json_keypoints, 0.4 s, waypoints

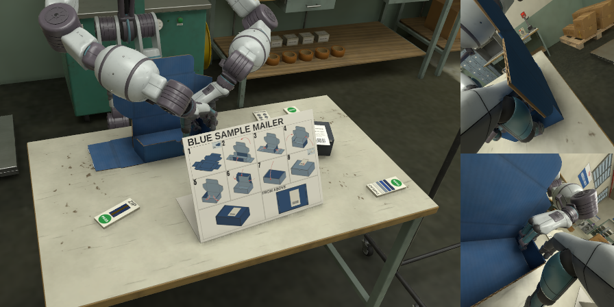R 735 59 85, 3 12 -99, -61 79 7, 119, tips 21 -12 152, 27 134 152, 6 128 155. L 620 110 47, 0 -2 -100, -13 99 -2, 9, tips 21 -43 153, 30 -71 154, 6 -73 155. Base. Camera 1907 -371 1019, -71 33 -62, 37 93 8
{"right": {"points": [731.2, 45.1, 204.5, 777.1, 4.3, 80.2, 692.3, 113.9, 90.6], "thumb": [21.1, -12.1, 152.3], "index": [27.4, 134.3, 151.6], "middle": [6.1, 128.0, 154.6]}, "left": {"points": [619.7, 112.4, 167.4, 618.4, 124.0, 47.0, 622.2, 95.2, 47.7], "thumb": [21.1, -42.7, 153.1], "index": [30.3, -70.8, 153.9], "middle": [5.7, -73.4, 154.5]}, "base": [0.0, 0.0, 0.000]}

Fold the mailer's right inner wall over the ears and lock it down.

{"right": {"points": [728.3, 48.2, 193.2, 773.6, 7.7, 71.9, 696.2, 107.5, 75.5], "thumb": [21.0, -12.3, 152.6], "index": [32.1, 120.9, 156.2], "middle": [5.1, 128.0, 154.6]}, "left": {"points": [620.7, 112.8, 166.7, 618.9, 127.5, 46.3, 623.5, 92.5, 47.2], "thumb": [22.0, -39.5, 153.1], "index": [30.4, -75.0, 153.9], "middle": [5.7, -76.7, 154.5]}}
